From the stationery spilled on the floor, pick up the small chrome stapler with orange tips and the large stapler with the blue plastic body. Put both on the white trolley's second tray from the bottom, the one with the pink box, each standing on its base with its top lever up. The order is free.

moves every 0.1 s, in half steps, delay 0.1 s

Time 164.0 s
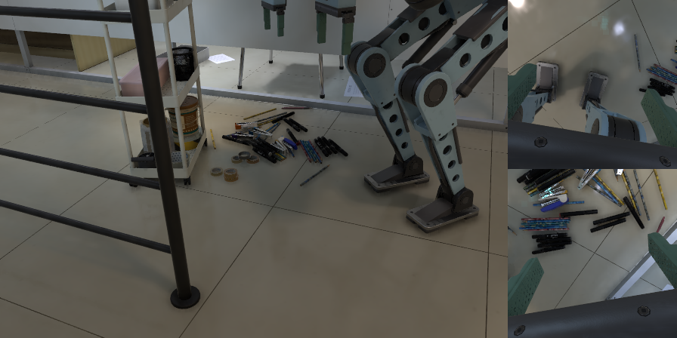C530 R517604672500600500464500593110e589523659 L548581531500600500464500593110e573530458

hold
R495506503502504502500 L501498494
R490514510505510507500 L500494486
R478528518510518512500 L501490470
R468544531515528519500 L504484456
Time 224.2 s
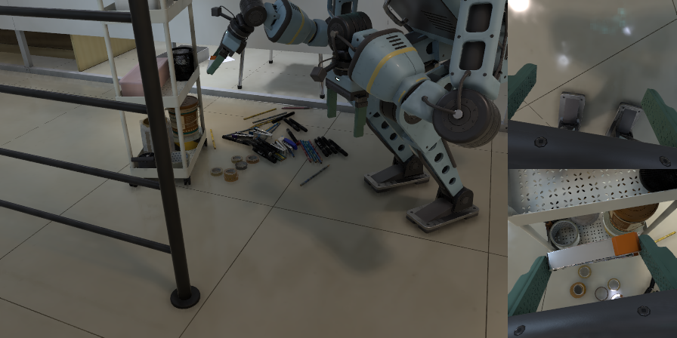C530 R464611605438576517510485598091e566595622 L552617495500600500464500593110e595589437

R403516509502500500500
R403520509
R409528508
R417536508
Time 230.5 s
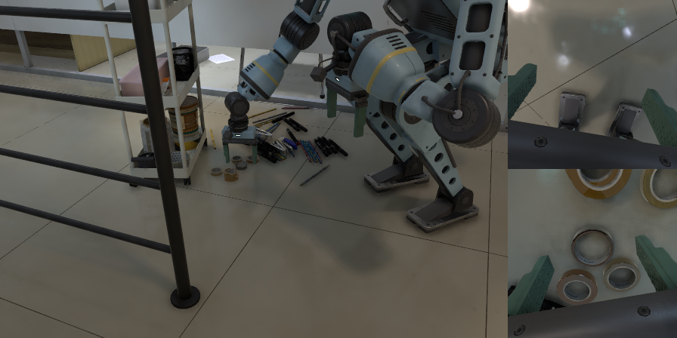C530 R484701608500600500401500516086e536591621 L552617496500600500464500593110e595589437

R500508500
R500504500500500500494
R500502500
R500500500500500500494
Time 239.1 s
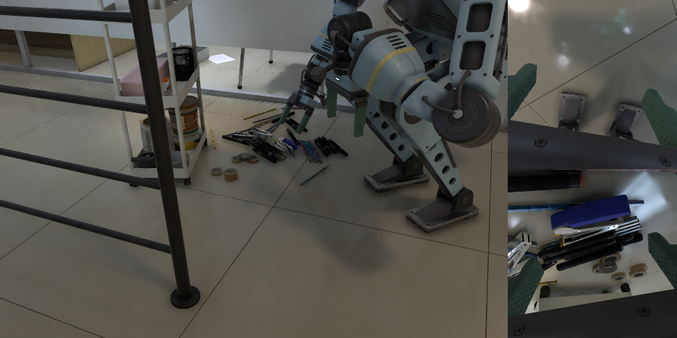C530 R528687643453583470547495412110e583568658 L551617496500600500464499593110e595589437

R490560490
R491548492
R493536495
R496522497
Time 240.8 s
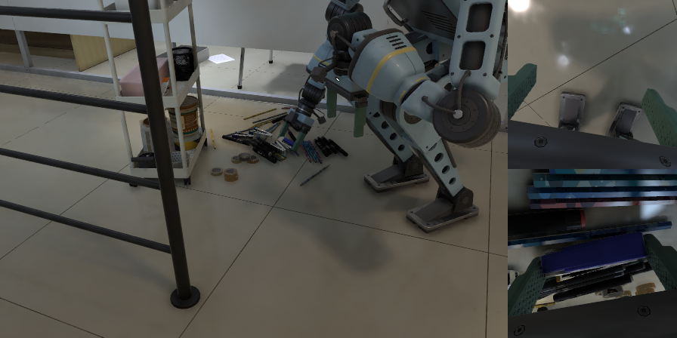C530 R525702640451582470547496412098e574584643 L552617495500600500464500593110e595589437

hold
hold
hold
hold
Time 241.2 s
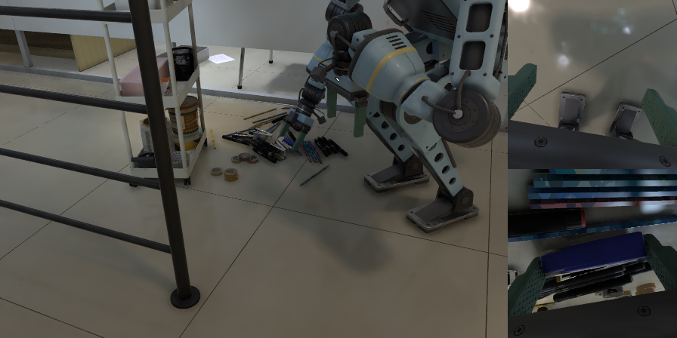C530 R525702640451582470547496412098e574584643 L552617496500600500464500593110e595589437

hold
R498486500
R494472499
R490458498496506499500
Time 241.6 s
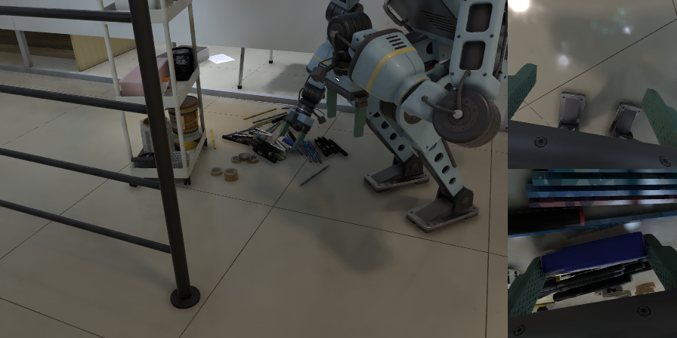C530 R525701640451582470547496412098e575583644 L551617496500600500464500593110e595589437

R485446495492512497500
R479436492487522492500
R473436489482530489500
R472444485474540485500
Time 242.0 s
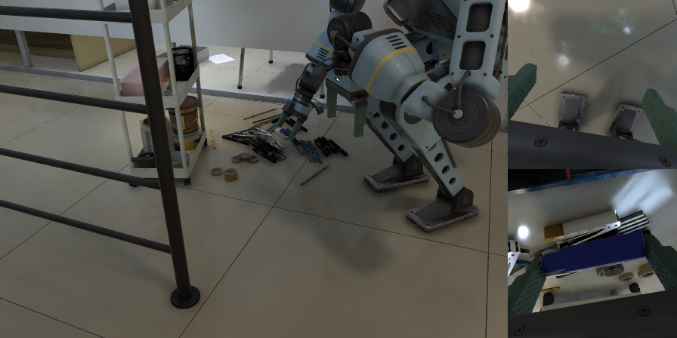C530 R522689639451582471538489408098e579573654 L552617495500600500464500593110e595589437

R470450485470548485500
R470454487471552483500
R468454486471552483500
R468454486469552482500
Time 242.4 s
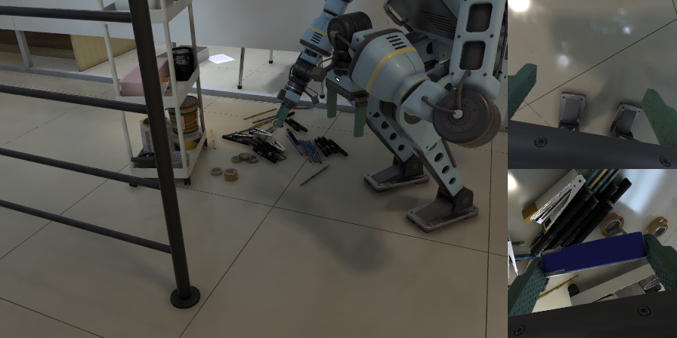C530 R516678636451582471502467405098e576564662 L552617495500600500464500593110e595589437

R468454486469552482500
R470454485469552482500
R468454484470552485500
R468454486470550485500
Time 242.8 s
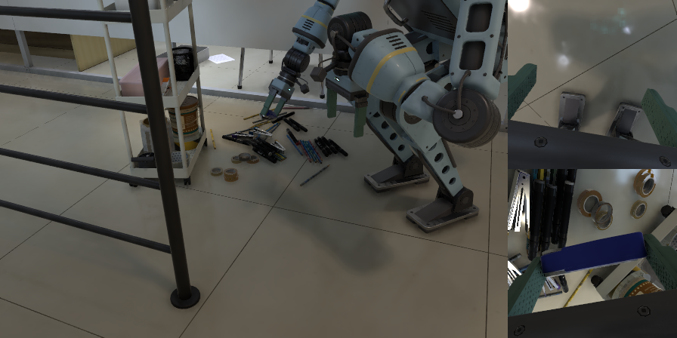C530 R509667633451582471460449424098e573557667 L552617495500600500464500593110e595589437

R470454487469550482500e503484509
R468454486469552482500e511490504
R470456485471552483500e514496500
R470456485471552483500e515502497
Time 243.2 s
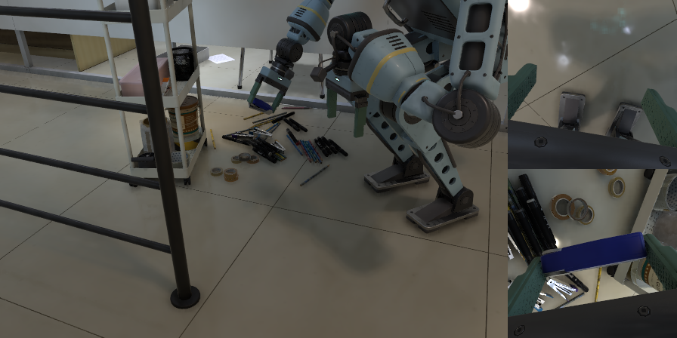C530 R501656629451582471426443464098e575554669 L552617495500600500464500593110e595589437

R470454487468552484500e522508492
R468454484470552485500e531520483
R469454482472554485500
R467454480474556487500
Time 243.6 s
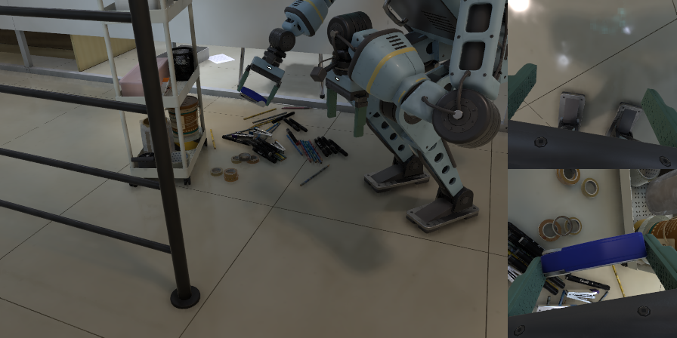C530 R495647626451582472414450504098e579556667 L551617496500600500464499593110e595589437

R468454476478556488500
R466452472481556491500
R467452470483558493500
R467454470481560495500
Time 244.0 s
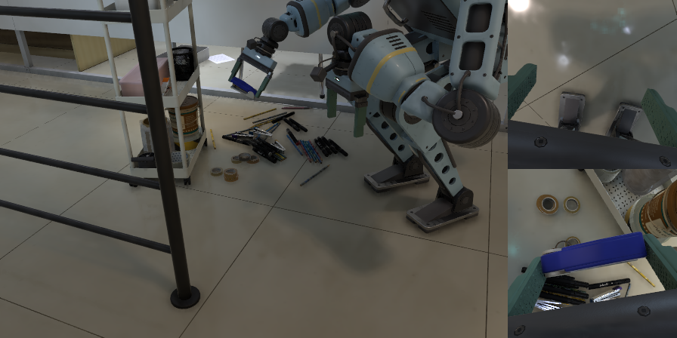C530 R488636621448583479421462549098e587569655 L551617496500600500464500593110e595589437

R467452470480560496500e498578408
R467452468482560499500e487574402
R467452468482560501500
R467454468479560502500
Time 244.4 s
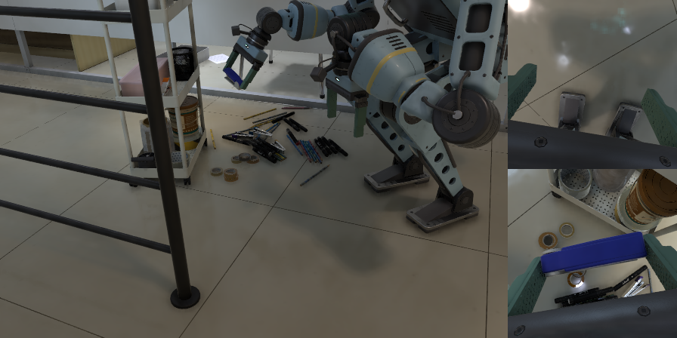C530 R481626614443582493452474584098e587586635 L552617495500600500464500593110e595589438

R469454470479558504500
R472458473483552505500
R476464475485542503500
R483474483489530504500
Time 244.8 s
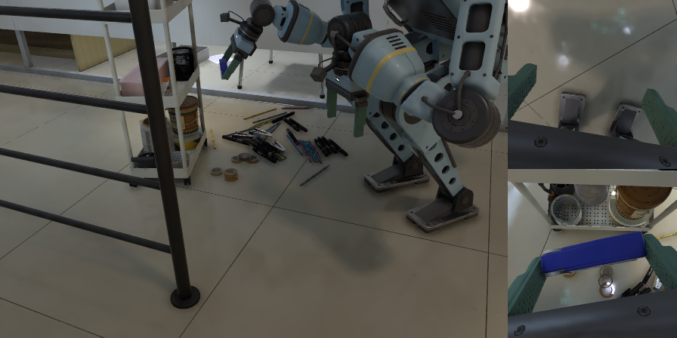C530 R474616608441580506493488599098e579596615 L552617495500600500464500593110e595589438

R490484490493520503500
R495494495
R498498498
R500500500500500500500
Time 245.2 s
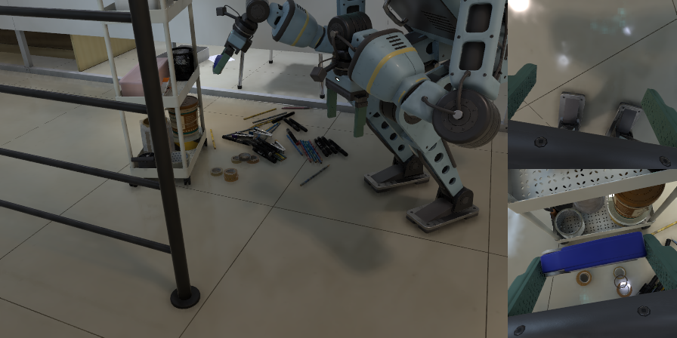C530 R471612605440580511509494599098e574599606 L552617495500600500464500593110e595589437

hold
hold
R487502502
R473504503
R452504506
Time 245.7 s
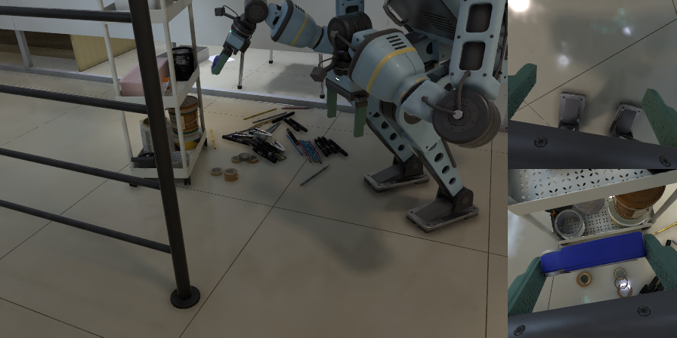C530 R469612605441580511509494599098e573599606 L552617495500600500464500593110e595589437

R433506508
R413512509502500498500
R405520509
R407528510
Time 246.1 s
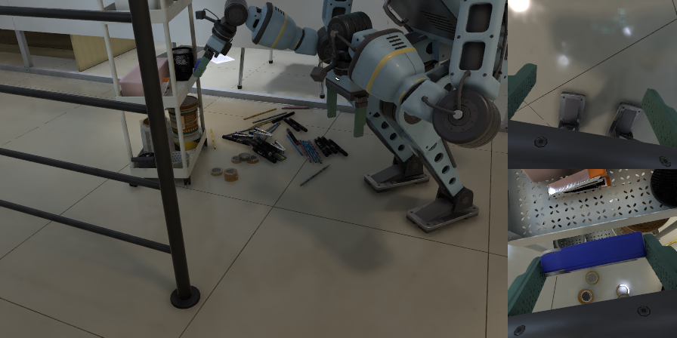C530 R453614607441580512509492599098e559599607 L552617495500600500464500593110e595589437

R415538509
R432546506
R451548503
R471542501
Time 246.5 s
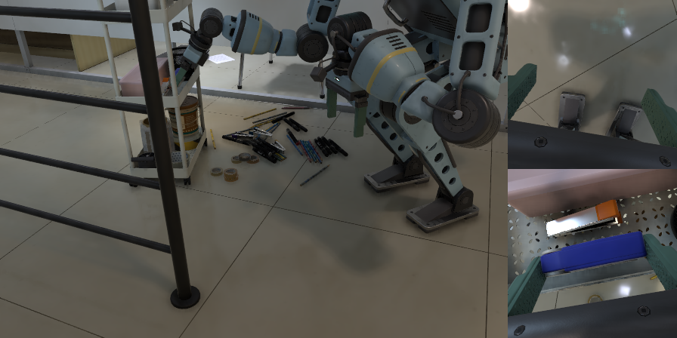C530 R436623609441580512509492599098e544597607 L552617495500600500464500593110e595589437

R488532500
R496520501
R500512500
hold
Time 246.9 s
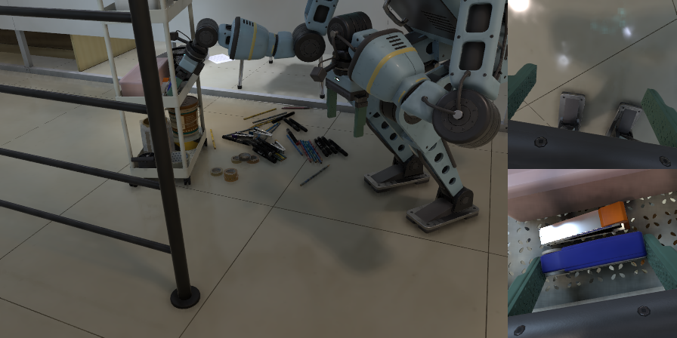C530 R433629609441580512509492599098e542597606 L551617495500600500464500593110e595589437

hold
hold
R500500500500500500512
hold
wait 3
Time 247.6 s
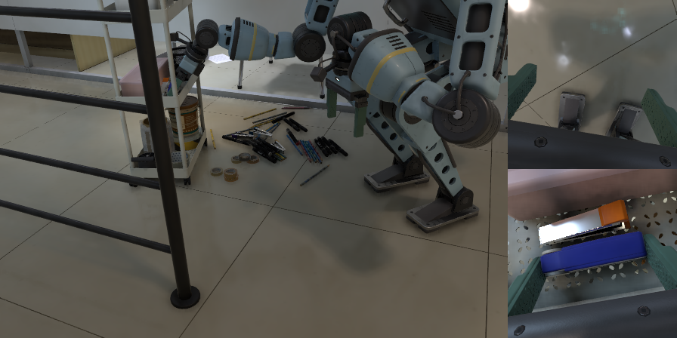C530 R433630609441580512509492599098e542597606 L552617495500600500464500593110e595589437

hold
hold
hold
R504494499
R511484498
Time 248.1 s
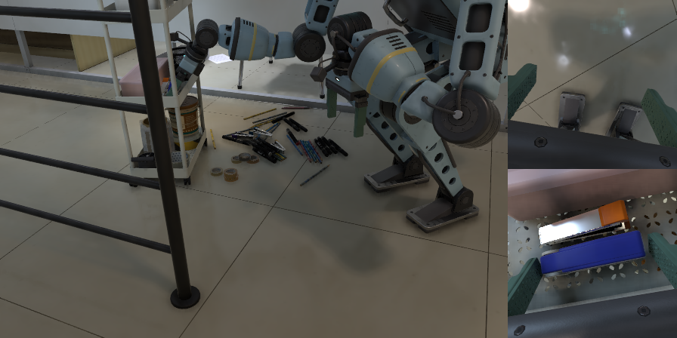C530 R433630609441580512509492599110e542597606 L552617495500600500464500593110e595589437

R519470497
R532454493
R546444490
R563442489e541508495
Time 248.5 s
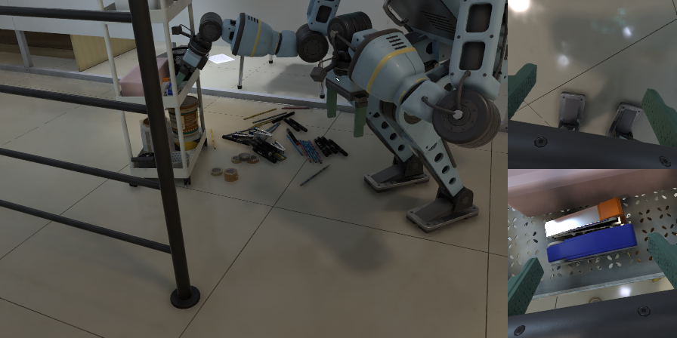C530 R437623608441580512509492599110e545597606 L552617495500600500464500593110e595589437

R577448489e554510493
R587460489
R589472490
R581482492
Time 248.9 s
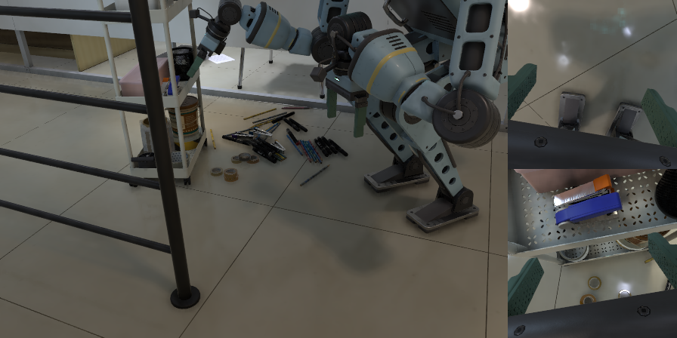C530 R456611605441580512509493599110e561600606 L552617495500600500464500593110e595589437

R564490493
R544496494
R525498496
hold
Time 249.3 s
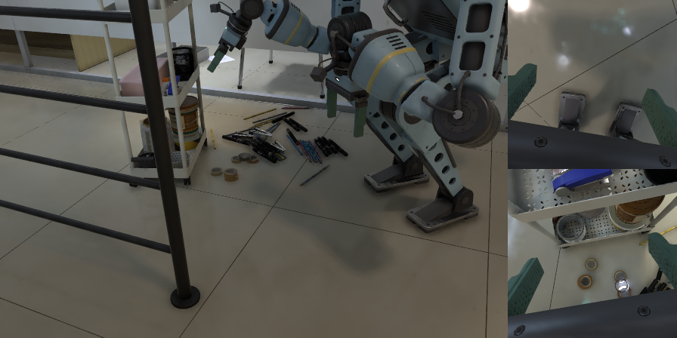C530 R469609604441580512509492599110e570599606 L552617495500600500464500593110e595589437

hold
hold
hold
R500500500
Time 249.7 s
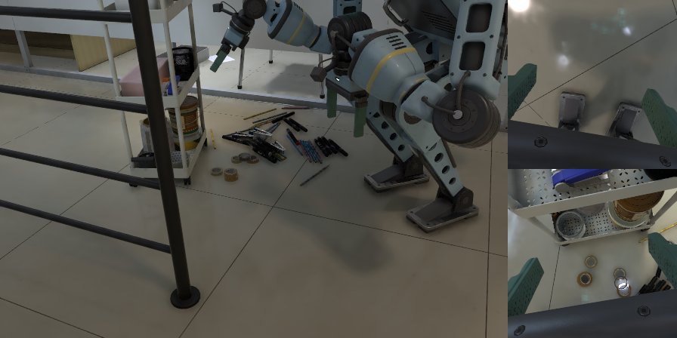C530 R469609604441580512509492599110e571599606 L552617496500600500464500593110e595589437

hold
hold
hold
hold
